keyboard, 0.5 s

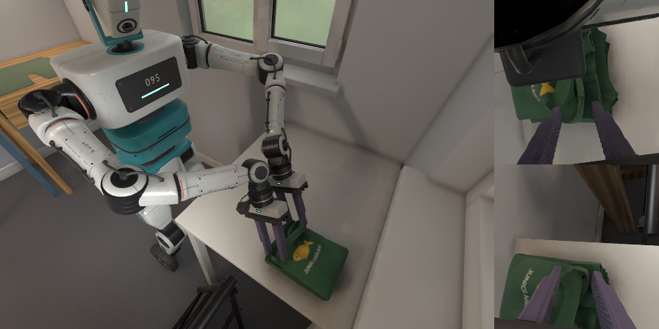R 76 659 281, 24 84 -49, -71 49 50, 46. L 150 658 385, 30 85 -43, -70 50 51, 46. Base. Camera 1507, -1 72 70, 100 1 0

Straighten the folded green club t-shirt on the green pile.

R> a1 r2 L> r2
